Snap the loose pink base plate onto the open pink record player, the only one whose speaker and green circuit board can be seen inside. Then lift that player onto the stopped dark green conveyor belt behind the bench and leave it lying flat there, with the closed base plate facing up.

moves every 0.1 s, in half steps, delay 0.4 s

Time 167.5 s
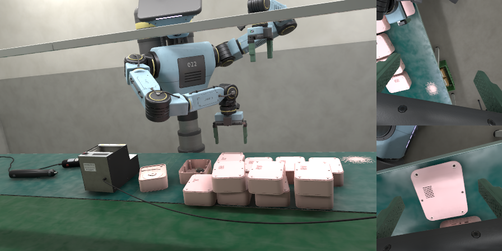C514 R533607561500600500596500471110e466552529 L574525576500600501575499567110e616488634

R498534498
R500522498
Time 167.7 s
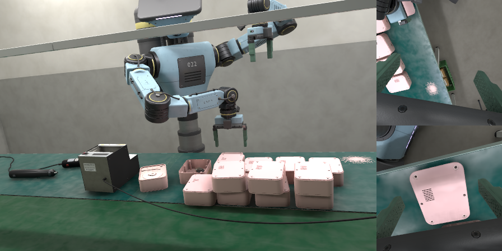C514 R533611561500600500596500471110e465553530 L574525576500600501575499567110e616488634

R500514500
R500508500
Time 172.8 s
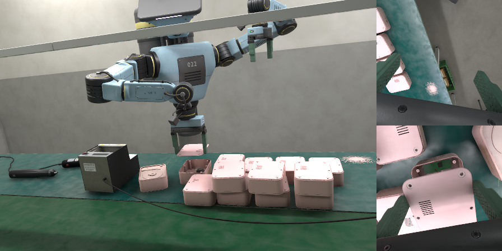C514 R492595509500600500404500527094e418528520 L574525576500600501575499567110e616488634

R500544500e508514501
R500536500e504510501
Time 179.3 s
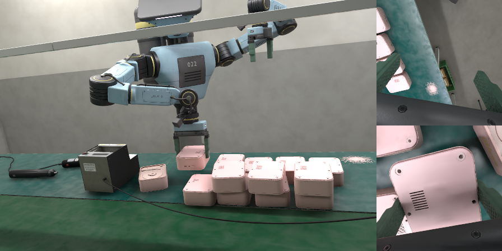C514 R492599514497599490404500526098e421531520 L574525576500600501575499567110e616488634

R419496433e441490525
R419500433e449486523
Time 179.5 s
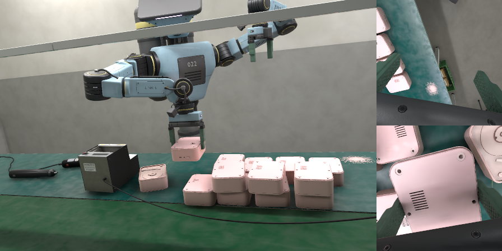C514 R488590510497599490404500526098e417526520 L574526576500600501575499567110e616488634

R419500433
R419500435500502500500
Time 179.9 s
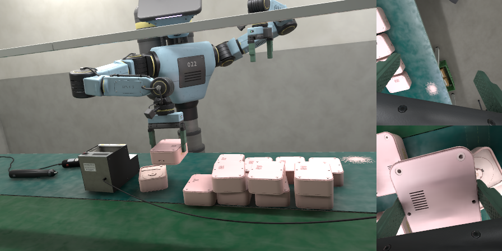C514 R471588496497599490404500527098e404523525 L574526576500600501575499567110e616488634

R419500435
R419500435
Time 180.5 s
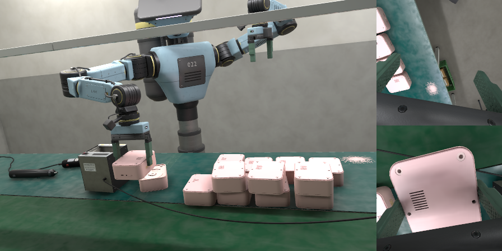C514 R445588475497599490404500528098e393522531 L574525576500600501575499567110e616488634

R442536451
R462554468
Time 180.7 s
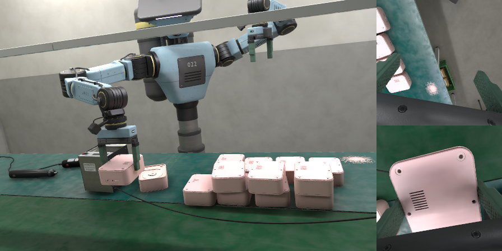C514 R438588469497599490404500528098e392522531 L574525576500600501575499567110e616488634

R481560485498500500500
R495554495
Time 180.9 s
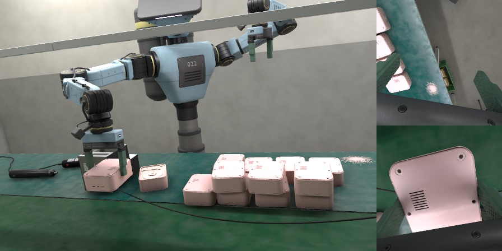C514 R429589462497600491404500529098e393522531 L574525576500600501575499567110e616488634

R500540498
R502520502
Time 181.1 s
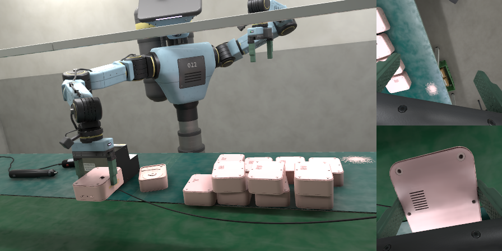C514 R422594455497600491404500529098e395524529 L574526576500600501575499567110e616488634

hold
hold
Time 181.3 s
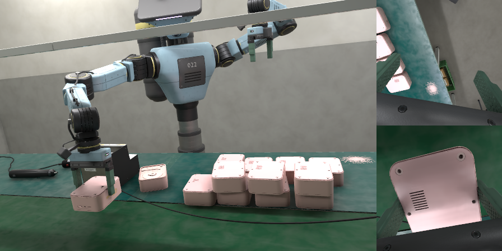C514 R420601454497599490404500529098e397526528 L574525576500600501575499567110e616488634

hold
R500520500
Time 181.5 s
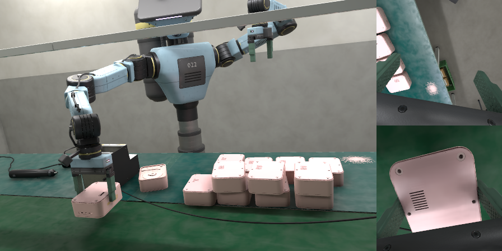C514 R420605454497599490404500529098e399528528 L574525576500600501575499567110e616488634

R500540500
R500548500
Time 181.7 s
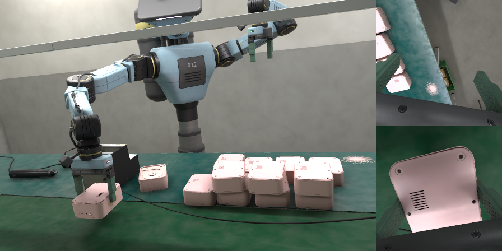C514 R420605454497599490404500529098e398529528 L574525576500600501575499567110e616488634

R502544500
R502532500
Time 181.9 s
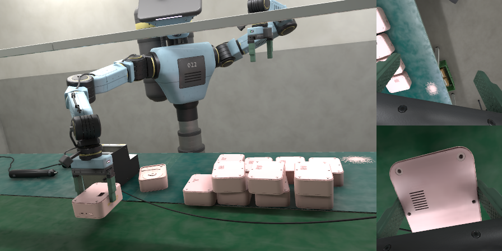C514 R420605454497599490404500529098e398529528 L574525576500600501575499567110e616488634

R500520500
hold
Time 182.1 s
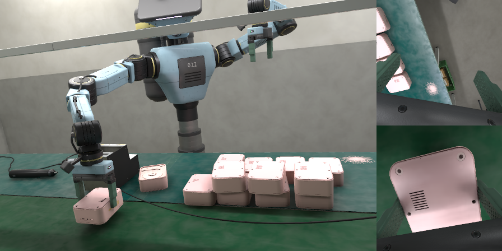C514 R420610455497599490404500529098e400531527 L574526576500600501575499567110e616488634

R498504500
hold
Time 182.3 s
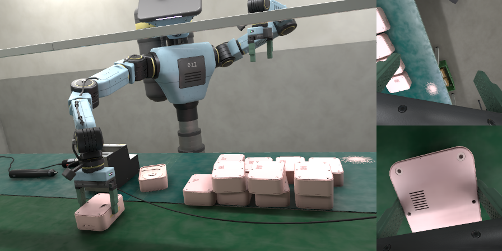C514 R420615455497599490404500529098e401533527 L574526576500600501575499567110e616488634

hold
R498506500500500500512
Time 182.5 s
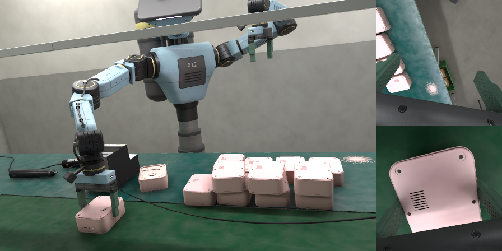C514 R421616454497599490404499529098e402534527 L574525576500600501575499567110e616488634

hold
hold
hold
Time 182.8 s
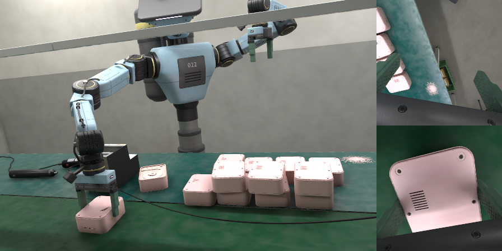C514 R421616454497599490404500529098e403534527 L574526576500600501575499567110e616488634

R502488500
R500472500
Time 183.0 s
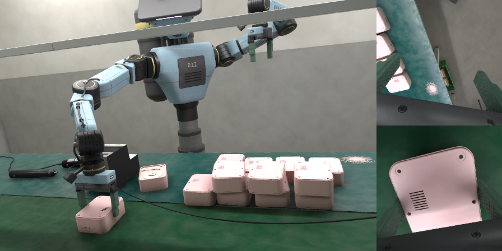C514 R420617454496599490404499529106e403534527 L574526576500600501575499567110e616488634

R500452500
R501434504e477464508
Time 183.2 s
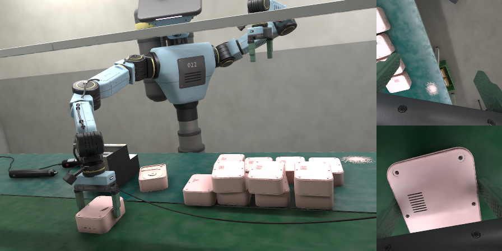C514 R420617454497599490404499529110e403535527 L574526576500600501575499567110e616488634

R504422509e472458511
R506418519
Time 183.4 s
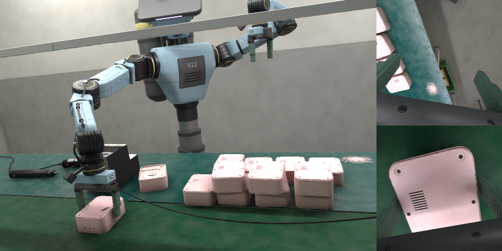C514 R421615454497599490404500529110e402534527 L574526576500600501575499567110e616488634

R507422529
R510432531
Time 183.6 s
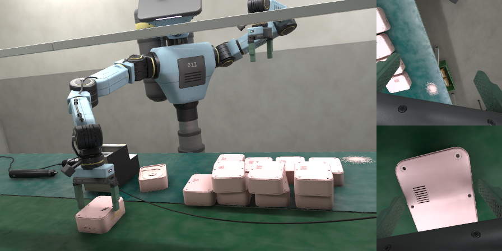C514 R420610454497599490404500529110e401532527 L574525576500600501575499567110e616488634

R509450527
R506464519
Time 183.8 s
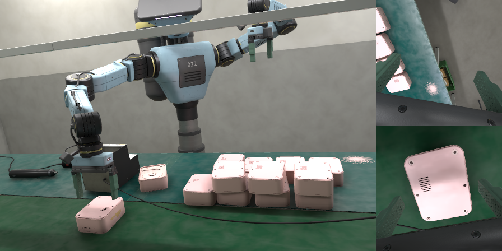C514 R421601456497599490404500529110e398527528 L574526576500600501575499567110e616488634

R502480512
R501492506
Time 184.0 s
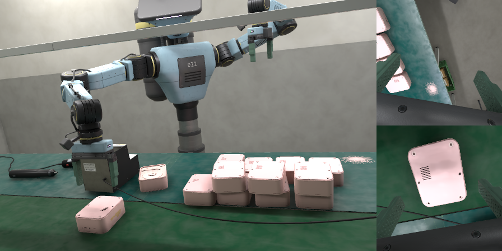C514 R422592459496599490404500529110e393524531 L574526576500600501575499567110e616488634

hold
hold
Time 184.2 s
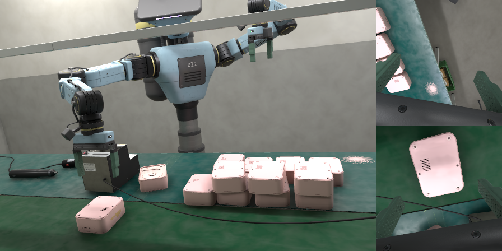C514 R423587462497599490404500529110e390522532 L574525576500600501575499567110e616488634

hold
hold
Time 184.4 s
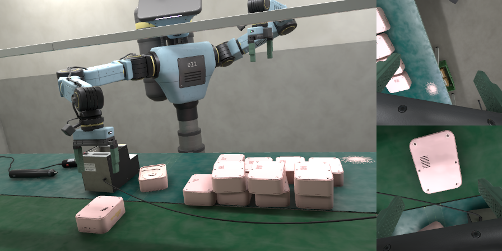C514 R423586463496599490404499529110e389521533 L574525576500600501575499567110e616488634

hold
hold
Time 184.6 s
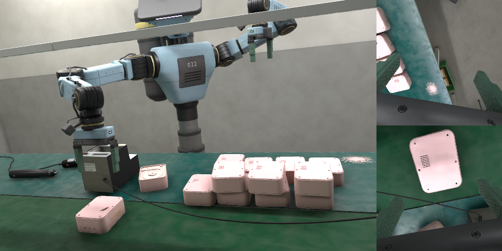C514 R423586463497599490404499529110e389521533 L574525576500600501575499567110e616488634

hold
hold
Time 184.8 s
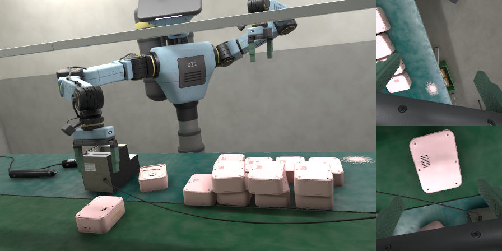C514 R423586463497599490404500529110e389521533 L574525576500600501575499567110e616488634

hold
hold
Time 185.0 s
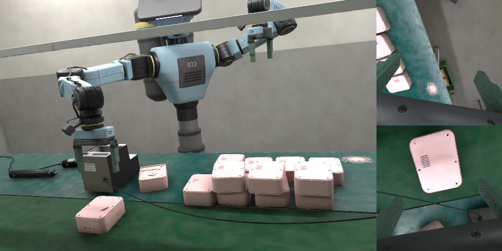C514 R423586463497599490404500529110e389521533 L574525576500600501575499567110e616488634

hold
hold
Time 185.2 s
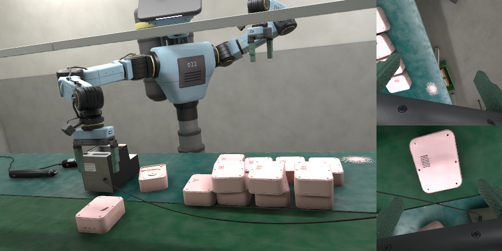C514 R423586463497599490404500529110e389521533 L574525576500600501575499567110e616488634

done
